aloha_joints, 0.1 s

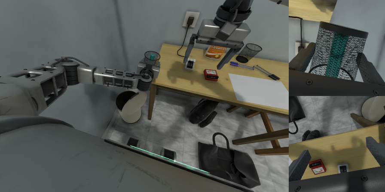R joints 101 29 -88 93 -80 97 -115, 455 -98 934, 0 0 -100, 0 100 0, 110. L joints 59 32 -93 101 -20 -76 94, 575 121 799, 97 9 -22, -6 99 11, 81. Torso joints 303. Camera 107 20 1162, 52 16 -84, 29 -96 0
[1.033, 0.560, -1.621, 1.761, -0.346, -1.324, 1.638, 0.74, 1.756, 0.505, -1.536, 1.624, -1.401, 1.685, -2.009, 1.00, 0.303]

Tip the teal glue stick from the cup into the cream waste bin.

[1.034, 0.626, -1.626, 1.745, -0.276, -1.364, 1.562, 0.65, 1.756, 0.505, -1.537, 1.624, -1.402, 1.684, -2.009, 1.00, 0.303]
